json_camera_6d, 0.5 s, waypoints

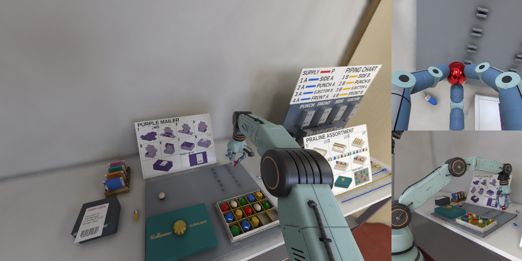R 207 166 750, 0 86 51, -100 -2 3, 21, tips 0 -19 147, 16 10 147, -16 9 147. Base. Camera 1460, 0 -86 -51
{"arm": {"position": [0.207, 0.166, 0.750], "rotation": [-0.034, 0.511, -0.859, -0.999, -0.019, 0.028], "gripper": 0.021, "thumb": [0.000, -0.019, 0.147], "index": [0.016, 0.010, 0.147], "middle": [-0.016, 0.009, 0.147]}, "base": [0.000, 0.000, 0.000]}

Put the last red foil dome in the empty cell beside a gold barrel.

{"arm": {"position": [0.232, 0.218, 0.647], "rotation": [0.035, 0.504, -0.863, -0.999, 0.015, -0.032], "gripper": 0.006, "thumb": [0.000, -0.013, 0.145], "index": [0.009, 0.005, 0.144], "middle": [-0.008, 0.005, 0.143]}, "base": [0.000, 0.000, 0.000]}
